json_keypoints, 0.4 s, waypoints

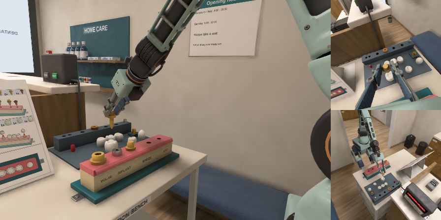R 642 -208 163, 70 -19 -69, -26 -97 1, 28. Camera 130 314 315, 49 -85 -20, -86 -50 4
{"arm": {"points": [558.2, -184.8, 245.6, 648.7, -184.6, 163.2, 636.1, -231.2, 163.4]}}

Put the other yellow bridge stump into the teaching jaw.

{"arm": {"points": [404.4, -192.0, 234.1, 490.7, -208.0, 151.6, 484.8, -227.5, 151.7]}}
